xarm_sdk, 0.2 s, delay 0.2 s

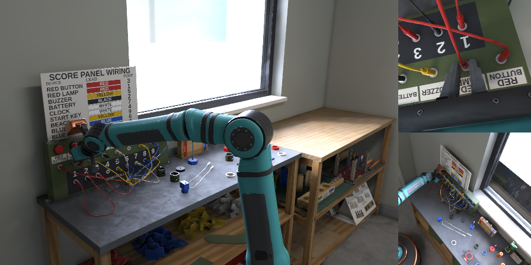R 800 323 1000, 77 11 -63, -15 99 0, 16. Camera -525 739 1508, 76 -58 -28, -61 -80 1
arm.set_servo_cartesian([800.3, 322.8, 1000.4, -180.0, 50.9, -171.6])
arm.set_gripper_position(126)

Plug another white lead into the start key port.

arm.set_servo_cartesian([784.2, 317.5, 1006.2, -180.2, 51.0, -172.3])
arm.set_gripper_position(195)
